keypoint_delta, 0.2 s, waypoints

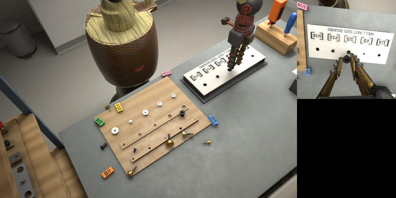R 292 777 724, 0 100 -1, 76 1 65, 27. Base. Camera 891, -8 81 58, 100 9 0

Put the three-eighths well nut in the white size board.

R506508505505500504497499499 B500500500
